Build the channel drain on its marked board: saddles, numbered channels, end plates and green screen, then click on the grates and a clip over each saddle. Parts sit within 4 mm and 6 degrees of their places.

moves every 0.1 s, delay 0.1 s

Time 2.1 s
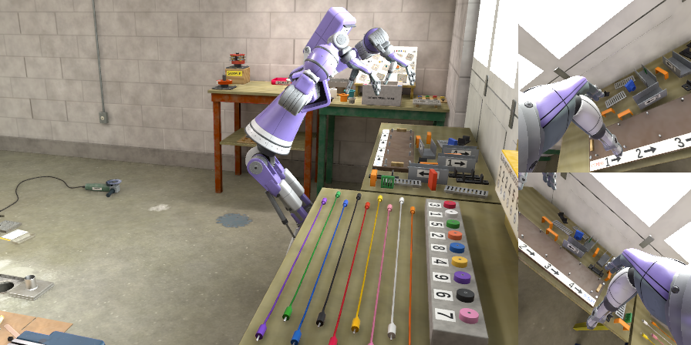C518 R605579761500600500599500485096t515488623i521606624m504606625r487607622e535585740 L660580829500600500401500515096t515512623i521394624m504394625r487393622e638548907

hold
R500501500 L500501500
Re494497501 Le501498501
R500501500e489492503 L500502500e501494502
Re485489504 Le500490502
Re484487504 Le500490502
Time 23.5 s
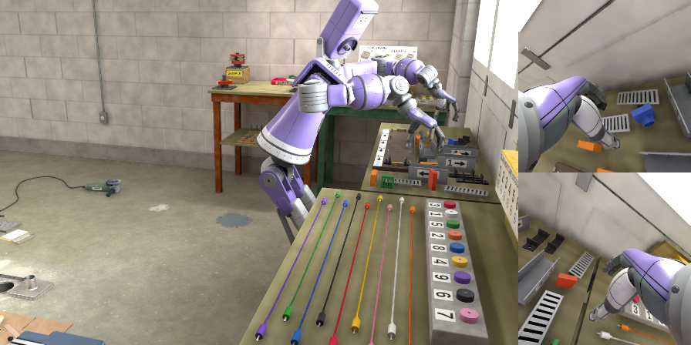C518 R639613666501600501590499456083t515498625i524595626m507595625r490540566e543570658 L711618811500600500402500480083t515502624i524405625m506404625r490460566e649566872

R494506490504505499500
R496507494504504499500e494512502
R498508498504504499500e496509501
R501509501505503499500e500504500 L500500500
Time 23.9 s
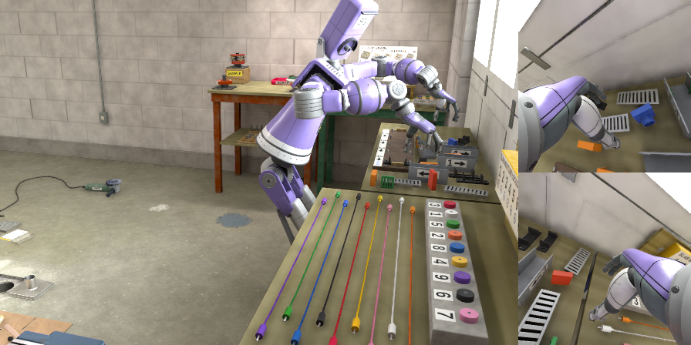C518 R637616663503600507586501450083t515498625i524595626m507595625r490540566e540574658 L711618811500600500402500480083t515502624i524405625m506404625r490460566e649567872

R505508505505501499500e502497500
R508509508505500499500e507491498
R511508511504499499500
R513506514504498499500
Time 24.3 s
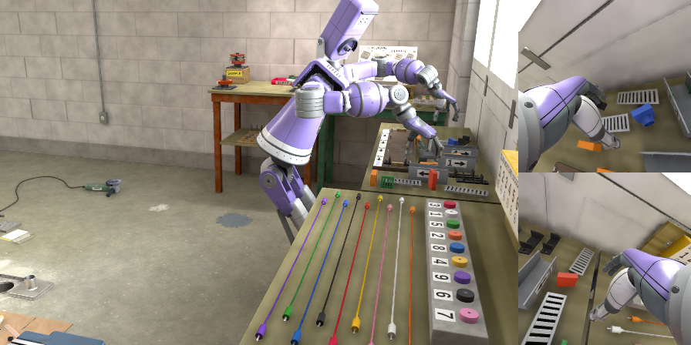C518 R640619666504599513586503449083t515498625i524595626m507595625r490540566e543571658 L711618811500600500402500480083t515502624i524405625m506404625r490460566e649566872

R515505518503497500500
R517503519502496500500
R519501521502494499500
R519499521501494499500
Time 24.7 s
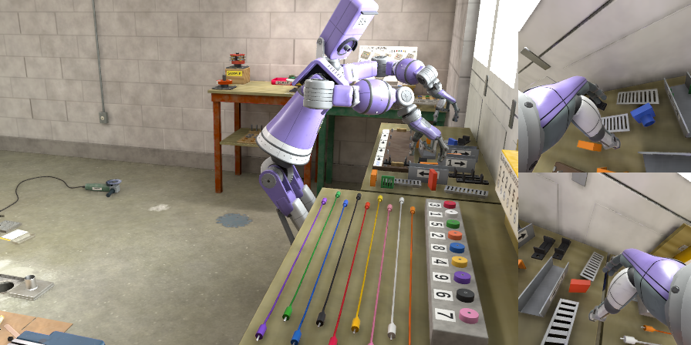C518 R647621674504598517589505455083t515498625i524595626m507595625r490540566e551564657 L711618811500600500402500480083t515502624i524405625m506404625r490460566e649566872

R519497521500494500500
R519495522499494500500
R518494521497493500500
R516493520497494500500
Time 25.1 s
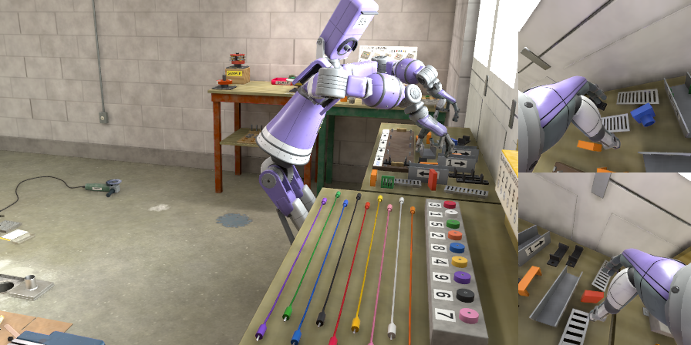C518 R655619683502599516593504463083t515498625i524595626m507595625r490540566e561555659 L711618811500600500402500480083t515502624i524405625m506404625r490460566e649566872

R514492518496494500500
R513492516496494500500
R512492514495495500500
R510492512495496500500
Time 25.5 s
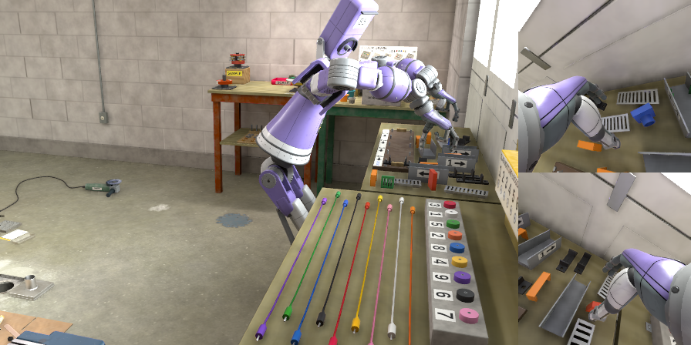C518 R661616689500600510596502471083t515498625i524595626m507595625r490540566e570549662 L711618811500600500402500480083t515502624i524405625m506404625r490460566e649566872

R508493510495496500500
R507493508496497500500
R506494507496497500500
R505495505497498500500
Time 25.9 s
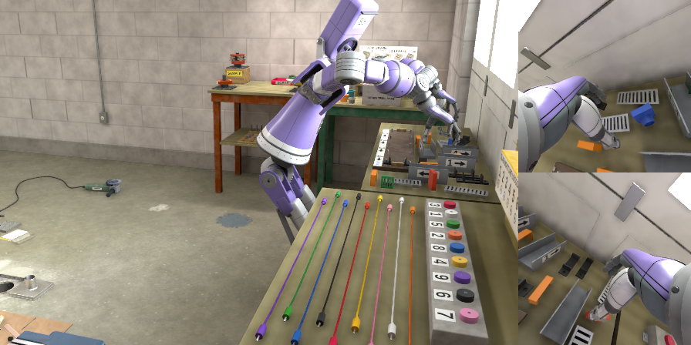C518 R664613693500600503597501475083t515498625i524595626m507595625r490540566e575545664 L711618811500600500402500480083t515502624i524405625m506404625r490460566e649566872

R504496504497498500500
R502497503
R501498501
hold
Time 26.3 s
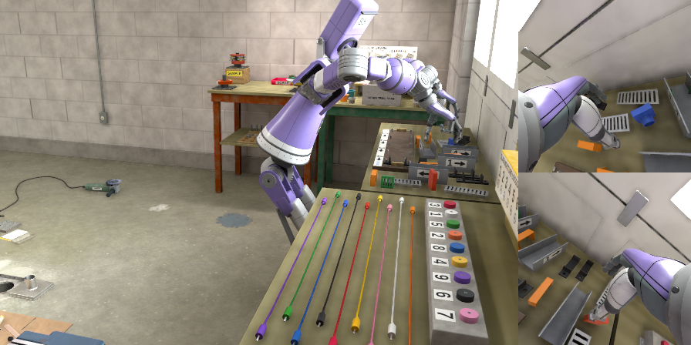C518 R665611694500600500597500477083t515498625i524595626m507595625r490540566e576544665 L711618811500600500402500480083t515502624i524405625m506404625r490460566e649566872

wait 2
R500500500499500500500
R499498496499501500500
R497495489498502499500
R494491480497503499500
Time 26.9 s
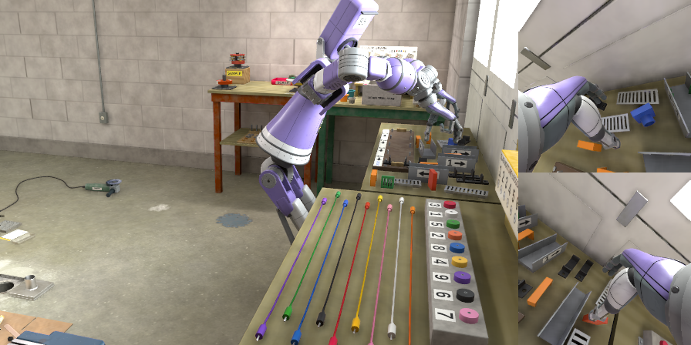C518 R665611693500600499597500476083t515498625i524595626m507595625r490540566e575543665 L711618811500600500402500480083t515502624i524405625m506404625r490460566e649566872

R490488473496505499500e481499496
R487484466496507499500e476499496
R483482461495508498500e470501495
R479482458495508499500e468506494
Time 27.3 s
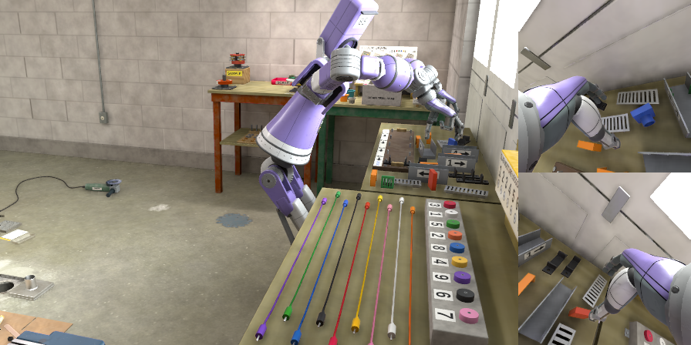C518 R660605680502600494595496468083t515498625i524595626m507595625r490540566e565544663 L711618811500600500402500480083t515502624i524405625m506404625r490460566e649566872

R475482457496509499500e465510494
R472485457497509499500e465514495
R470488461498509499500e466520495
R470492467499507500500e469523496
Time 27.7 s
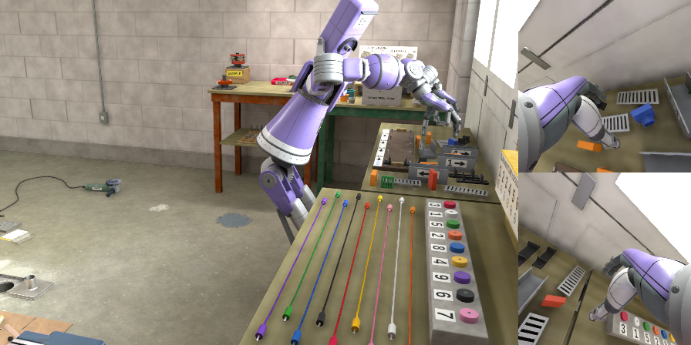C518 R650598662503599489590492457083t515498625i524595626m507595625r490540566e550550660 L711618811500600500402500480083t515502624i524405625m506404625r490460566e649566872

R472497473501506501500e474528496
R475501480503504501500e479535496
R480505487504502501500e486536497
R486507495504499501500e494537497
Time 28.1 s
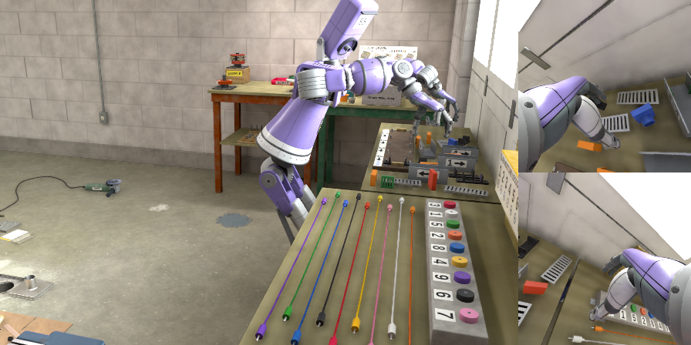C518 R638597653502600491587494451083t515498625i524595626m507595625r490540566e541564659 L711618811500600500402500480083t515502624i524405625m506404625r490460566e649566872

R492508502504497502500
R498508507504495502500
R503507512504493501500
R507504516503491500500
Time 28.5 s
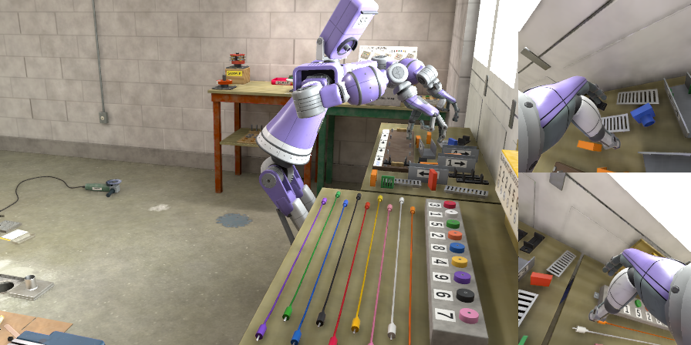C518 R636601654501600498589498455083t515498625i524595626m507595625r490540566e541571658 L711618811500600500402500480083t515502624i524405625m506404625r490460566e649566872

R510502518502490500500
R512500518501490501500
R512499517501491501500
R511497516501492500500
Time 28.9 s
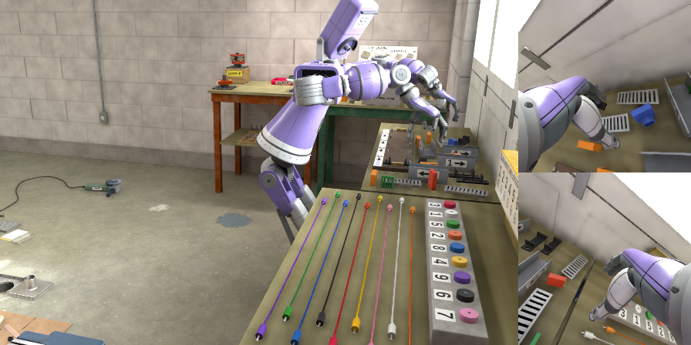C518 R640601661500600500595500468083t515498625i524595626m507595625r490540566e543557660 L711618811500600500402500480083t515502624i524405625m506404625r490460566e649566872

R509497514500493499500
R506497510500495499500
R503498506500497500500
hold
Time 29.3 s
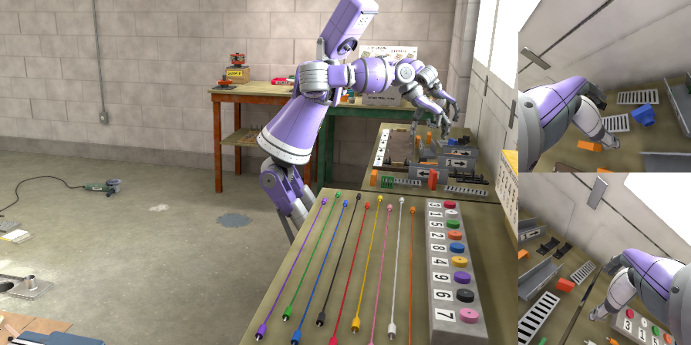C518 R643600666500600500597500476083t515498625i524595626m507595625r490540566e545552660 L711618811500600500402500480083t515502624i524405625m506404625r490460566e649566872

R501500500
hold
R500500500
hold
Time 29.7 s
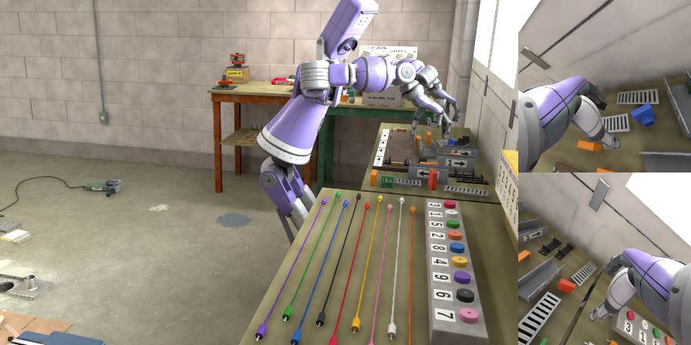C518 R643600667500600500597500477083t515498625i524595626m507595625r490540566e545552660 L711618811500600500402500480083t515502624i524405625m506404625r490460566e649566872

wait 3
R499500499
R496499498
R492498495499500500500e492521496
R488497493e491531495
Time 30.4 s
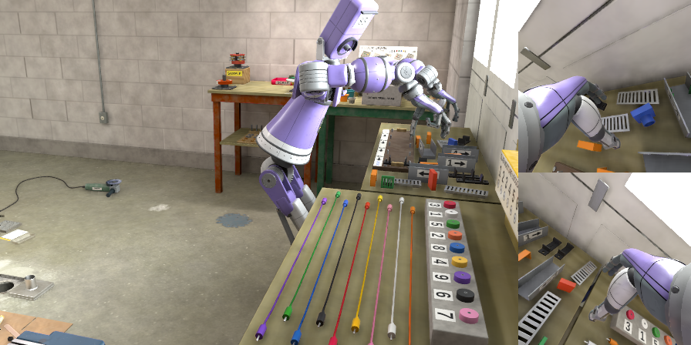C518 R642600666500600499597500477083t515498625i524595626m507595625r490540566e544556660 L711618811500600500402500480083t515502624i524405625m506404625r490460566e649566872

R484498492499500500500e491542495
R482498493
R482500494
R483500495e503552502
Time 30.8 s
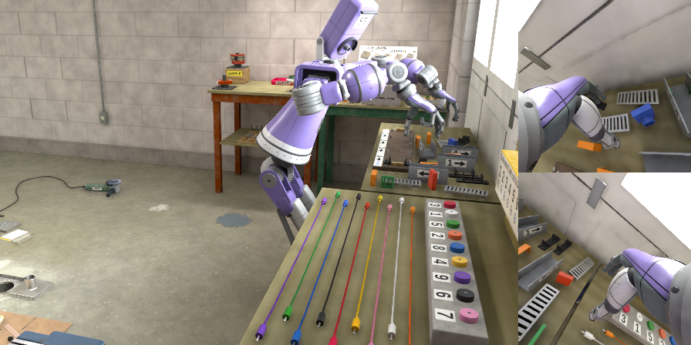C518 R635599663501600499597499477083t515498625i524595626m507595625r490540566e541575658 L711618811500600500402500480083t515502624i524405625m506404625r490460566e649566872

R485502497e507551504
R489503499501500501500e510541505
R491504500501500501500e509529505
R494502501e507517503
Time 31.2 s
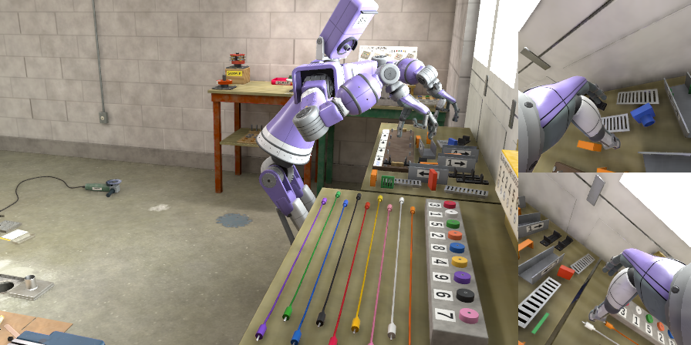C518 R630600662500600500597500477083t515498625i524595626m507595625r490540566e544593660 L711618811500600500402500480083t515502624i524405625m506404625r490460566e649566872

Re503507501
hold
hold
hold
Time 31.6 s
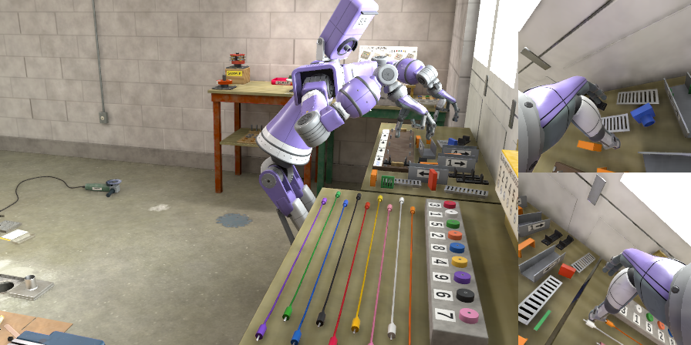C518 R629600662500600500597500477083t515498625i524595626m507595625r490540566e545595661 L711618811500600500402500480083t515502624i524405625m506404625r490460566e649566872

hold
R501501500501500500500
R504503502e504503501
R508505504502501500500e508506501
R512507506503501500500e510506500
R516510508504501500500e512506500
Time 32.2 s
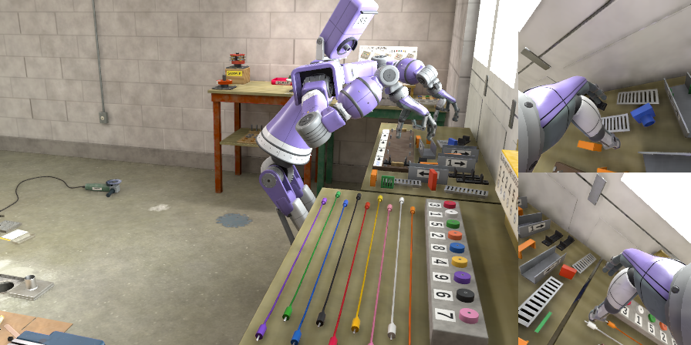C518 R631602663500600502597500476083t515498625i524595626m507595625r490540566e548597661 L711618811500600500402500480083t515502624i524405625m506404625r490460566e649566872

R519511511505502499500e515506501
R524512515505502499500e520507501
R527513519505501500500e524507501
R530511522504500500500e527505501
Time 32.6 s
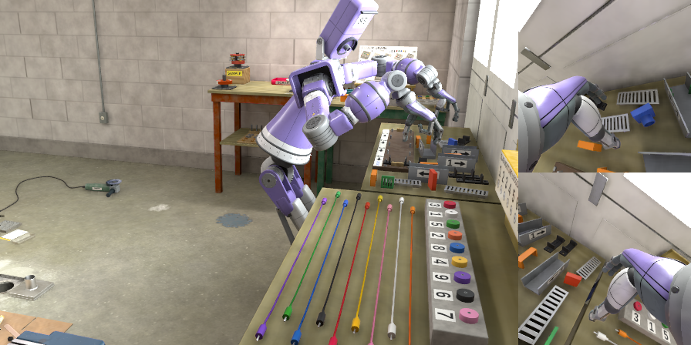C518 R640607669500600509597502474083t515498625i524595626m507595625r490540566e556599661 L711618811500600500402500480083t515502624i524405625m506404625r490460566e649566872

R532510524503500500500e529502502
R533510527503499500500e530500502
R533508529e531497503
R532507530500499500500e531494503
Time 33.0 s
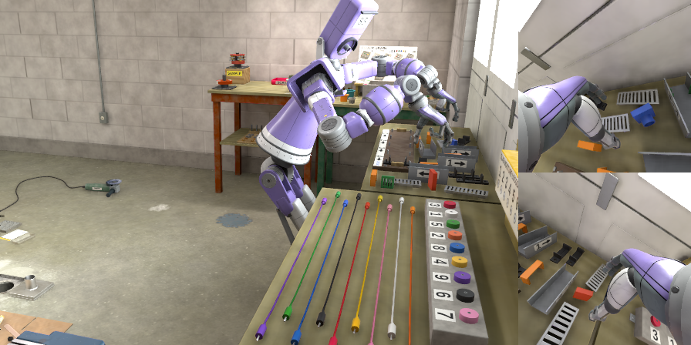C518 R653611679499599513597504475083t515498625i524595626m507595625r490540566e568599662 L711618811500600500402500480083t515502624i524405625m506404625r490460566e649566872

R530504529498499500500e530490503
R527504527497499500500e528488503
R524502524496499499500e526487504
R521501521495499499500e523486504
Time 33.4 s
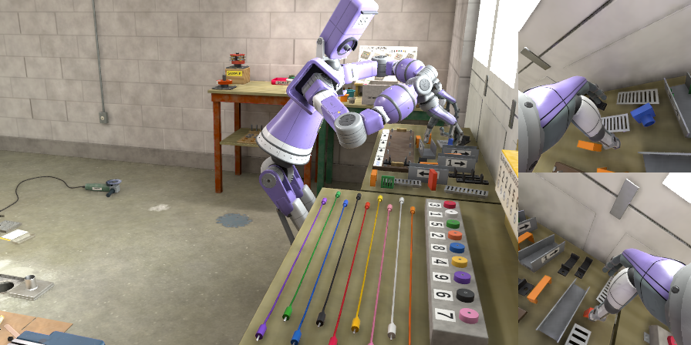C518 R665613691499599510597504476083t515498625i524595626m507595625r490540566e581595664 L711618811500600500402500480083t515502624i524405625m506404625r490460566e649566872

R518500518495499499500e520486503
R514500514495500499500e517487503
R511500510496500500500e513489503
R508499507497500500500e509491502
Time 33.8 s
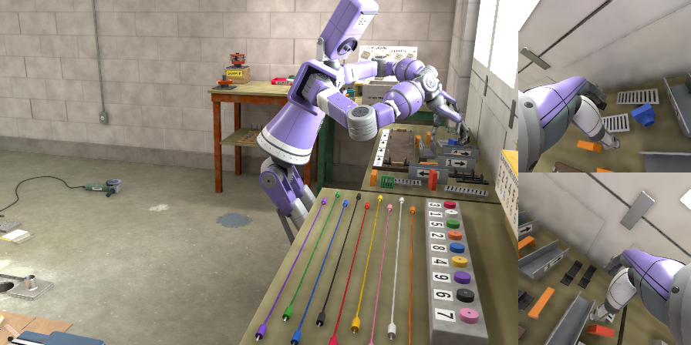C518 R672613698500600502597501477083t515498625i524595626m507595625r490540566e588589665 L711618811500600500402500480083t515502624i524405625m506404625r490460566e649566872

R505500504498500499500e505494501
R502501502
hold
hold
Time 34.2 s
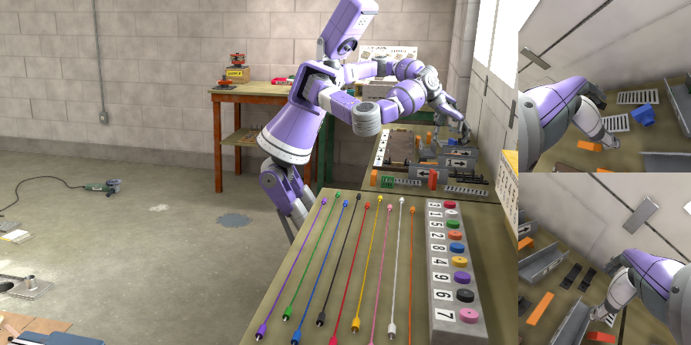C518 R674613699500600500597500477083t515498625i524595626m507595625r490540566e590588665 L711618811500600500402500480083t515502624i524405625m506404625r490460566e649566872

hold
R510500506
R522500512
R533501519
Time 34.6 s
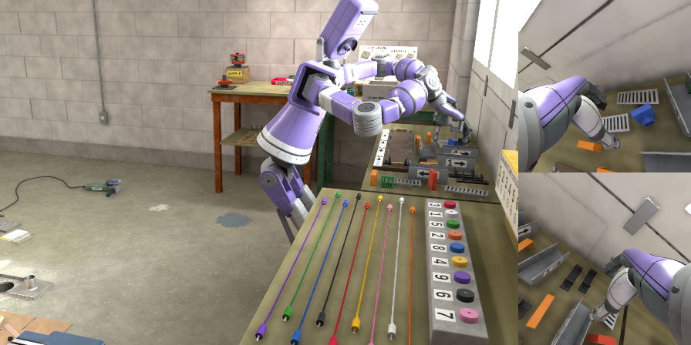C518 R678613701500600500597500477083t515498625i524595626m507595625r490540566e594588668 L711618811500600500402500480083t515502624i524405625m506404625r490460566e649566872

R538503522
R537515522
R532528518500499500500
R523540513
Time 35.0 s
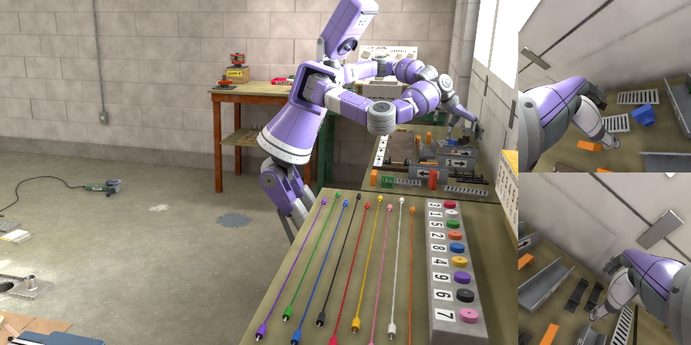C518 R693619710499600500597501477083t515498625i524595626m507595625r490540566e607591677 L711618811500600500402500480083t515502624i524405625m506404625r490460566e649566872

R513544507e504517510
R505539503e498515504
R502532501e497513502
R501519501
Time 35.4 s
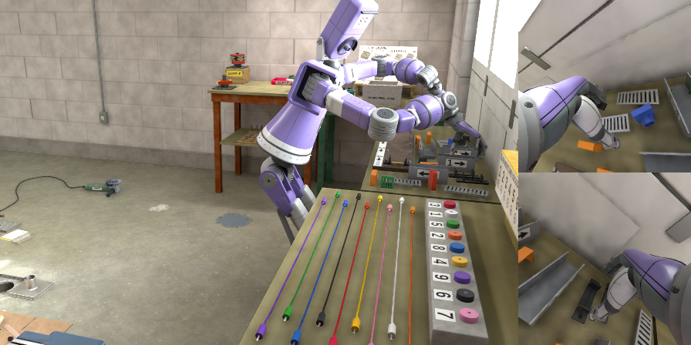C518 R697634712499600500597501478083t515498625i524595626m507596625r490540566e608597680 L711618811500600500402500480083t515502624i524405625m506404625r490460566e649566872

R500507500
hold
hold
R500508500
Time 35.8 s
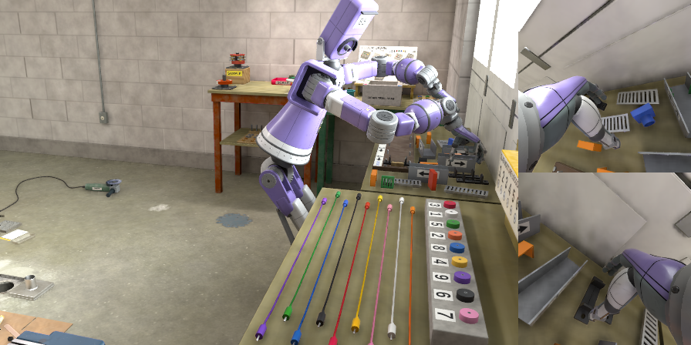C518 R697636712500600500597500478083t515498625i524595626m507596625r490540566e607598680 L711618811500600500402500480083t515502624i524405625m506404625r490460566e649566872

R500516501
R500520501
R501517500t500502500i500498500m500497500
R500512500t500504500i500496500m500495500
